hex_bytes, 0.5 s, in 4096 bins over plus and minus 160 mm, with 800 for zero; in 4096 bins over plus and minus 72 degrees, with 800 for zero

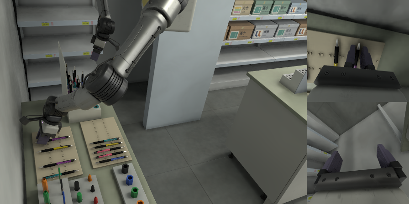R -230 728 1389, -31 95 0, -1 0 -100, 94. L -353 843 817, -39 91 -16, -39 0 92, 17. Base. Camera 871, 7 59 80, 99 -12 0

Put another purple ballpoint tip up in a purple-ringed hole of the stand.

800800800800800800000800800800800800800FFB800800800
